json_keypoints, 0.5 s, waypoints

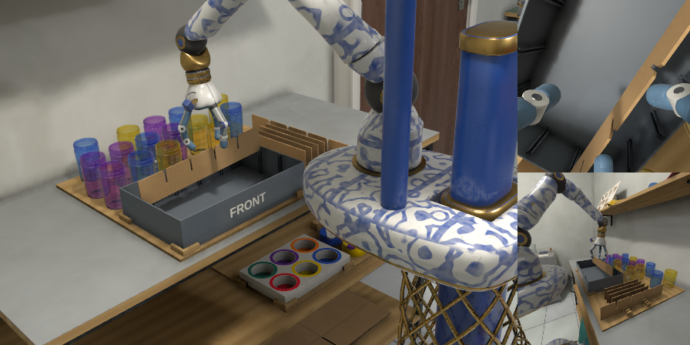R 475 163 175, -16 0 -99, 99 -1 -16, 79, tips 0 -48 147, 41 24 146, -41 23 146. Base. Camera -712 1104 803, 66 -61 -43, -70 -72 -5
{"arm": {"points": [493.8, 162.2, 293.7, 426.4, 163.1, 182.8, 523.9, 162.1, 167.5], "thumb": [0.0, -47.6, 146.7], "index": [40.8, 23.6, 146.4], "middle": [-41.1, 23.5, 146.5]}, "base": [0.0, 0.0, 0.000]}

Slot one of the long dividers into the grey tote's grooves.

{"arm": {"points": [492.7, 161.2, 259.5, 423.0, 161.7, 149.9, 521.0, 160.6, 132.8], "thumb": [0.0, -47.9, 146.8], "index": [41.3, 23.8, 146.4], "middle": [-41.6, 23.6, 146.5]}, "base": [0.0, 0.1, 0.000]}
